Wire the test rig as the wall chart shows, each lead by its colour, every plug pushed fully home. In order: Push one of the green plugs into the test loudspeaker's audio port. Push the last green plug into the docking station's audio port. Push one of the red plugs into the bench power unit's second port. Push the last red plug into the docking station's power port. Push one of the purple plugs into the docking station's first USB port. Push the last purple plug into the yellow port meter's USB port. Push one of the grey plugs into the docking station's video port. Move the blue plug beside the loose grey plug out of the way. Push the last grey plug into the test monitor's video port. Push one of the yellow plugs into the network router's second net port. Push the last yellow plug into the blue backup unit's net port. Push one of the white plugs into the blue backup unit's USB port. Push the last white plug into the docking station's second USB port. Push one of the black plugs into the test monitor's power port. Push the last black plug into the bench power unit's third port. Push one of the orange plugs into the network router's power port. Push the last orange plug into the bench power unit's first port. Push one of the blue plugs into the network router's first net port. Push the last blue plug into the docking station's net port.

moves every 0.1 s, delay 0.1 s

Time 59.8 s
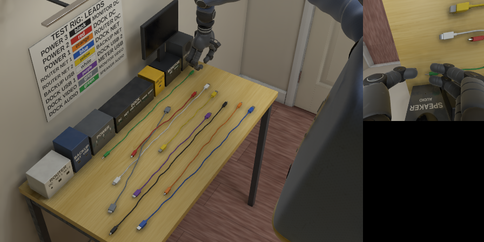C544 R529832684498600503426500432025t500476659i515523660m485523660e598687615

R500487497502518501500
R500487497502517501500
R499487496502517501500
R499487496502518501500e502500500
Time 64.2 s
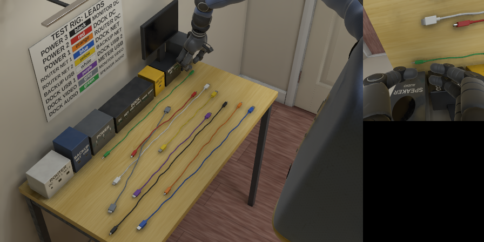C544 R516829680485598514431500428025t500476659i515523660m485523661e606683617

R500498500500488500500
R500498499500492500500
hold
R500498498
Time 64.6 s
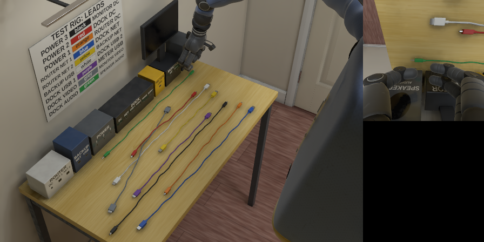C544 R516829681483598511444500417025t500476659i515523660m485523661e605682617

hold
hold
R507505509497499495500
R513513519495498491500
R511516518495498490500
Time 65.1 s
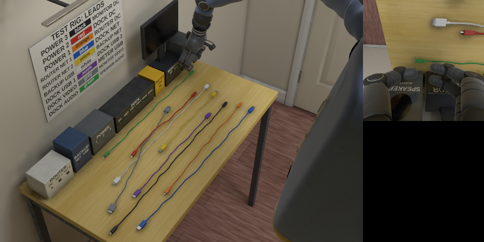C544 R517830682486599509445499417025t500476659i515523660m485523661e602684616

R509516514495499491500e436536473
R507514509496499492500e438540468
R502510503
R501508498
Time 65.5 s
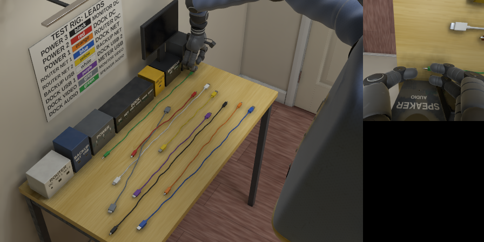C544 R522838689498600499446499416025t500476659i515523660m485523661e580695607

R504505498
R504502497
R507500494
R511499491
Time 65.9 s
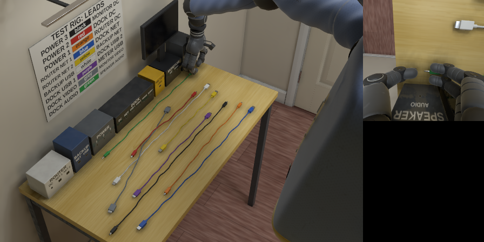C544 R522842689500600500446499416025t500476659i515523660m485523661e576700605

R514497490e513505505
R514497489e514507504
R515498490
R512497491
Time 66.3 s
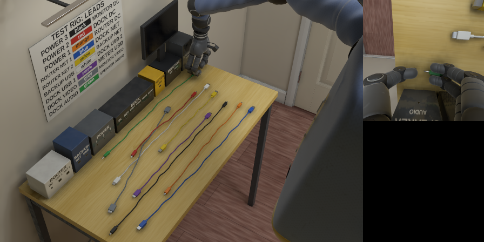C544 R527842686500600500447500415025t500476659i515523660m485523661e586696610

R505494495
R500491498
R498486499
R500484499
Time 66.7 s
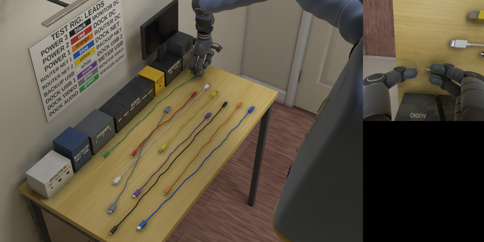C544 R529840684500600500447500415025t500476659i515523660m485523661e591694612

R500488499
hold
hold
hold
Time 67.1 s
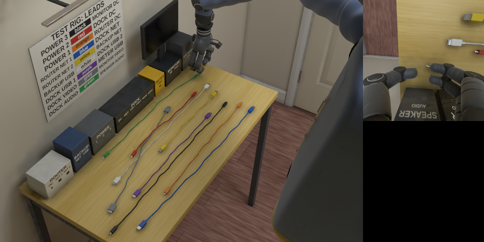C544 R529836685500600500447500415025t500476659i515523660m485523661e592691613

hold
R502498498
hold
hold
